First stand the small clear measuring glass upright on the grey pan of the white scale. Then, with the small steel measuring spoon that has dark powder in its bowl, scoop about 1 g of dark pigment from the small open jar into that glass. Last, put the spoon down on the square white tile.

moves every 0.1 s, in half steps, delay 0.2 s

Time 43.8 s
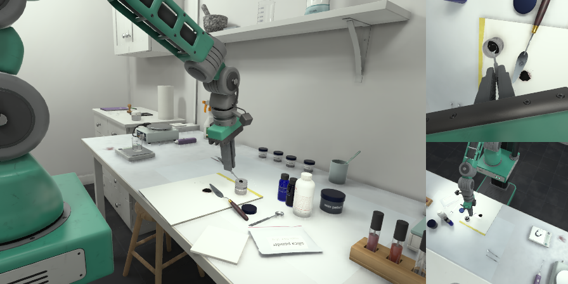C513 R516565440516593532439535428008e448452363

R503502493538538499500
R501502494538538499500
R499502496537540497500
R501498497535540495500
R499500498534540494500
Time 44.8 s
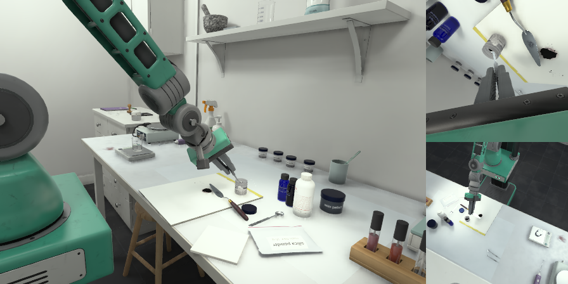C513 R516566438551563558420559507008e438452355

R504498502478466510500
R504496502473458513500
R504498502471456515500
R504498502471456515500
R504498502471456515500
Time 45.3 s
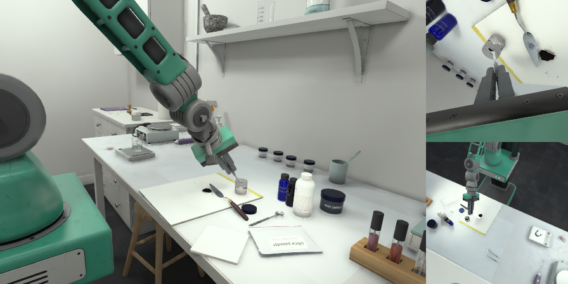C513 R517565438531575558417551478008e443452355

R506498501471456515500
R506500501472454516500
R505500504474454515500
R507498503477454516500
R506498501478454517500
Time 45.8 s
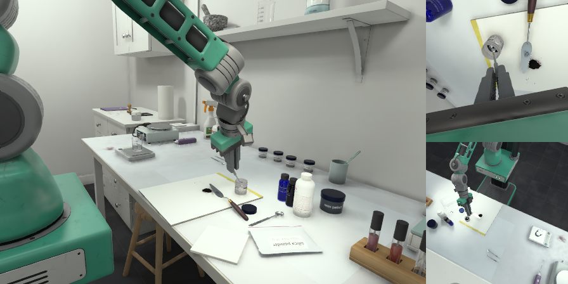C513 R518565439503589546427533441008e457455362

R506500501478454517500
R507502503478456517500
R505502504480458516500
R504500502481462515500
R503506501485470513500
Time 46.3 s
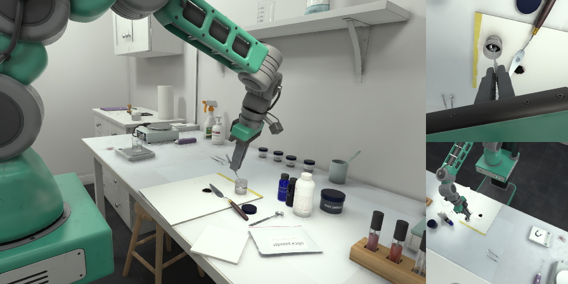C513 R520565440476594523453510412008e474468372

R504512499490480509500
R502518499495490503500
R499518498497496499500
R497512502498500489500
R498512504494502480500
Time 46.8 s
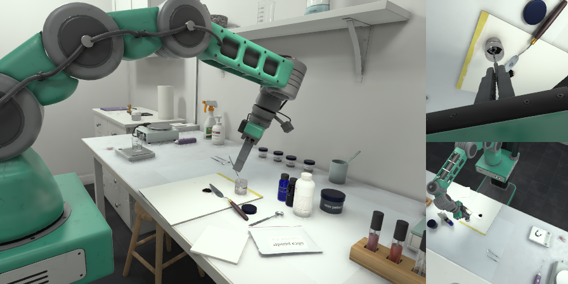C513 R521567440467594508471498404008e484479378

R495506503492500470500
R491500501491500465500e402458498
R488496501490500463500e411452500
R486494500489500466500e423460504
R486494500489500469500e435474503
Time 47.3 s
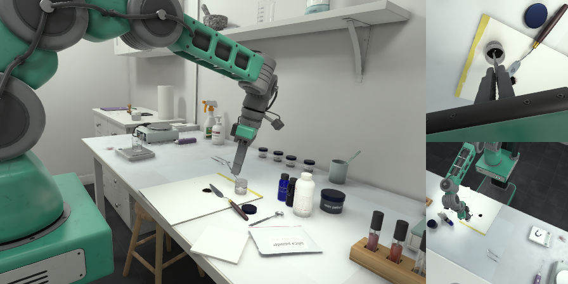C513 R520569440485599503471499404008e465471377

R485492503491500472500
R485492503492500474500
R483492504492500474500
R482496502490500471500
R485494503489500466500
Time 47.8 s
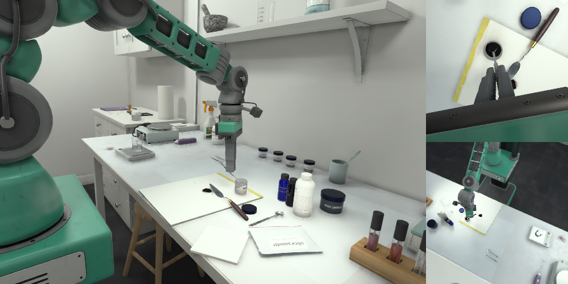C513 R516567441509600496470499404008e452466378

R487494502489500462500
R491492501488500460500
R494490502488500465500
R497490502491500472500
R498494501495500482500
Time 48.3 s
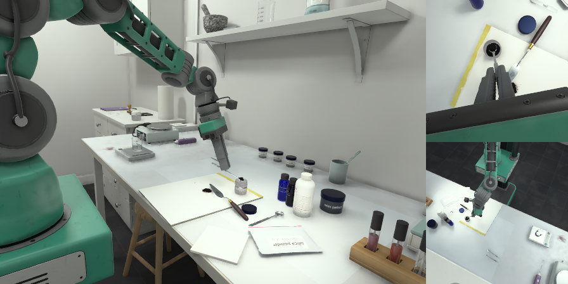C513 R513566441538592488470499405008e442465382

hold
hold
R500500500
hold
hold
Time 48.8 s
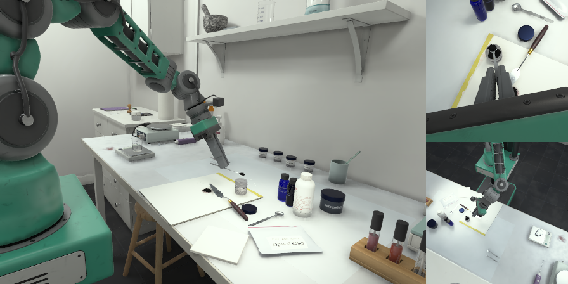C513 R512564442548587485470500405008e440466384

R497498502
R490496507
R482494512500496500500
R473492518500494500500
R465490523502492499500
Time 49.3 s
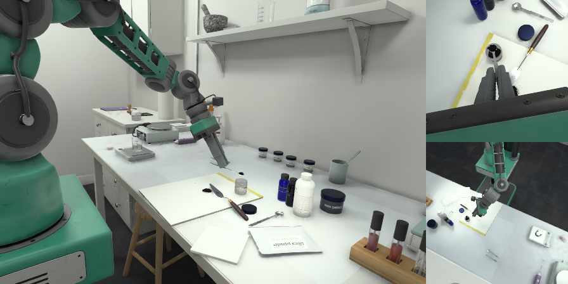C513 R511564443547587485470500405008e439465384

R457488529502490499500
R452486532503490501500
R450486536503490501500
R445486540503488501500
R440490543502486499500
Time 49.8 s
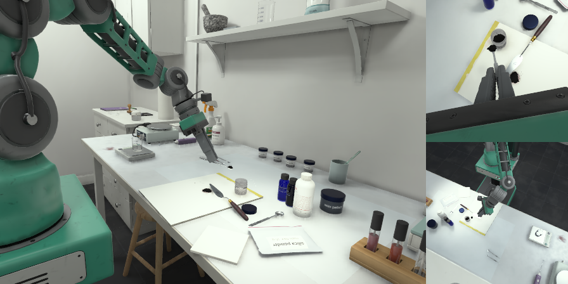C513 R501561449549587490478501402008e435464384

R433490548502486499500
R430492550502486499500
R426494552503484501500
R426496552503482501500
R426496552504482499500
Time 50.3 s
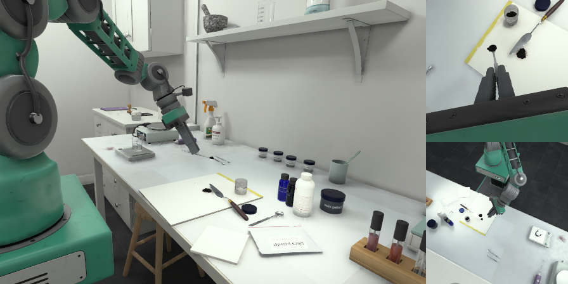C513 R485558461551586497490503401008e428464386

R425494553504482499500
R425494553503484501500
R426494555502484499500
R428496554502484499500
R426496552504482499500
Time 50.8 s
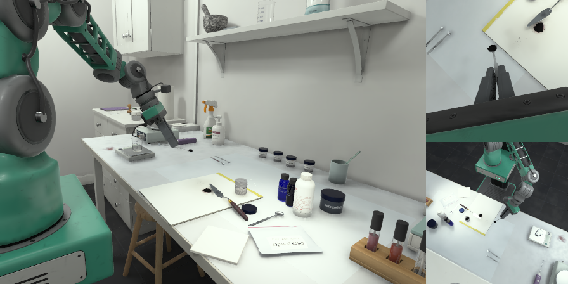C513 R466557474551586507505505400008e421466389

R428494554504482499500
R426496555504482499500
R426496555502482499500
R428496554503482498500
R426494555504484499500
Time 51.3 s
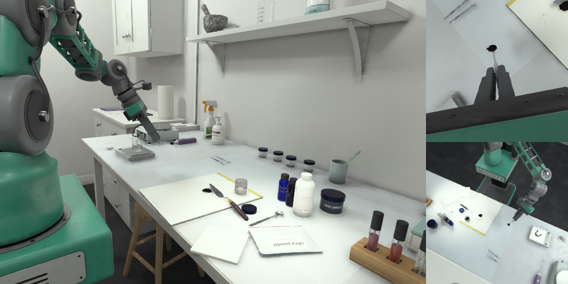C513 R447556488550585516520507402008e414469395

R428496554504484499500
R429496553503484501500
R433498550503482501500
R438498547503484501500
R444500542503486498500
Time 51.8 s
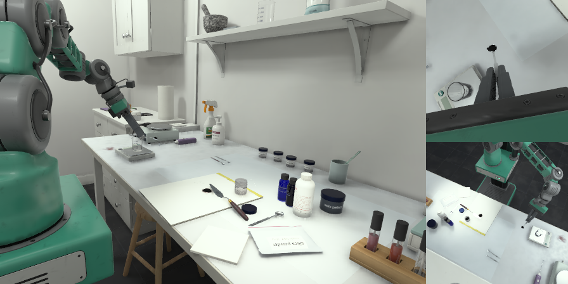C513 R428555502547584526535509407008e406476401

R449502539503488498500
R454504536502488499500
R457502534503490501500
R461504531503490501500
R465504526503492501500
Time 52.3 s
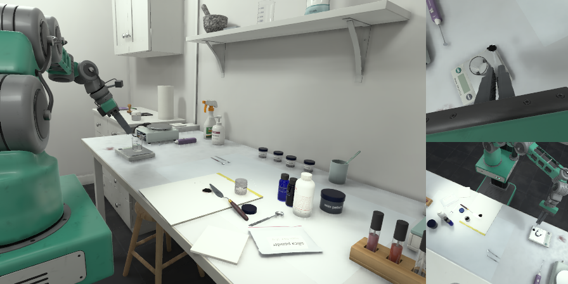C513 R416555511545583532544510411008e400484406

R473502521502494499500
R480502516502494499500
R488502511
hold
R498500501
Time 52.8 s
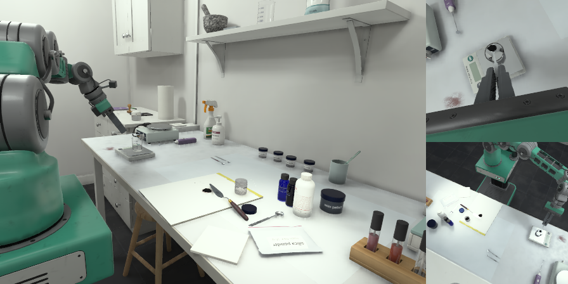C513 R409556516544583536549511414008e397489409

hold
R500500500
hold
hold
R500500500501500504500
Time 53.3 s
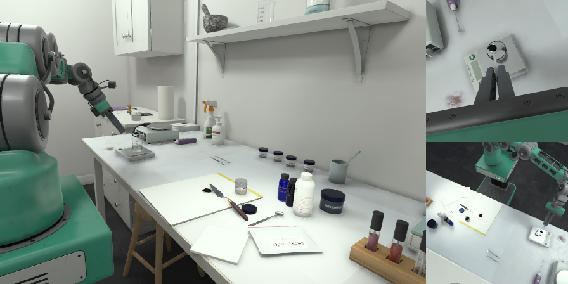C513 R408556517543582536549512414008e397489409

R500502500501500509500
R502502499501500519500
R504502499501500526500
R507500500502500535500
R508500497502498539500
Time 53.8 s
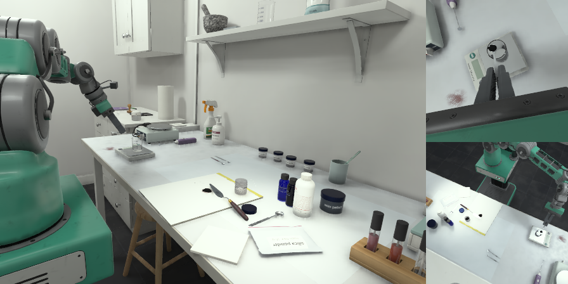C513 R409557517535586537547517414008e402484406

R508496497502498542500
R509494499502500542500
R510494501502500542500
R512494499502500542500
R513492498503498544500
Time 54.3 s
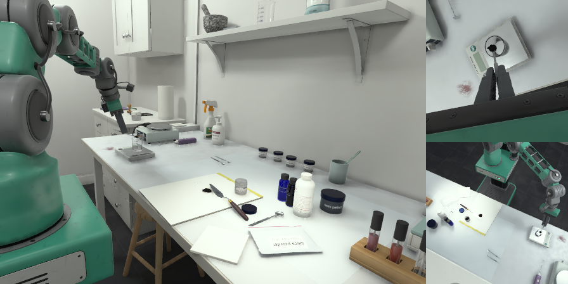C513 R410556517508592538540532414008e417475400

R513492498503498544500
R513494498503498544500
R513494498503500544500
R514496500502500542500
R516496499503500544500
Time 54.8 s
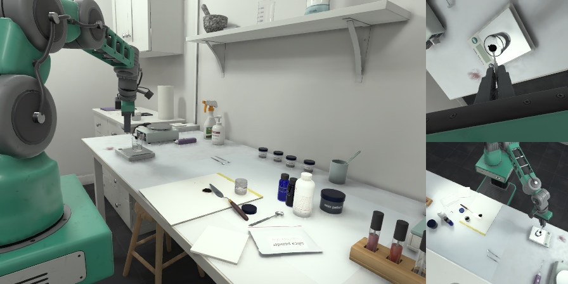C513 R413555516476588540527546415008e431475399

R517498500503498544500
R516498499503500544500
R516500499502500542500
R516500499503500544500
R517502500503500544500
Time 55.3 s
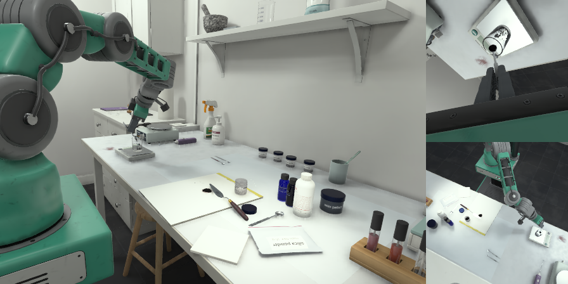C513 R417554516447574542508554416008e445483404

R516504499504502541500
R513506498504504541500
R513504498505506540500
R512504499505508535500
R509504499504510531500
